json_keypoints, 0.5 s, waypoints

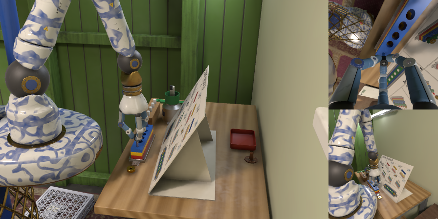R 306 174 94, 4 0 -100, 100 2 4, 14, tips 0 -13 146, 13 8 146, -15 8 146. Base. Camera 572 -839 669, -15 89 -42, 99 17 0
{"arm": {"points": [300.7, 173.4, 213.9, 288.7, 173.3, 93.3, 322.9, 173.9, 94.7], "thumb": [0.0, -12.7, 146.0], "index": [13.1, 8.0, 145.9], "middle": [-15.1, 8.4, 145.7]}, "base": [0.0, 0.0, 0.000]}

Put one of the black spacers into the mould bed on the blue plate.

{"arm": {"points": [300.6, 173.5, 200.7, 295.7, 173.7, 80.4, 316.0, 174.1, 81.2], "thumb": [0.0, -2.8, 140.8], "index": [0.4, 0.4, 138.7], "middle": [-2.1, 2.4, 138.7]}}
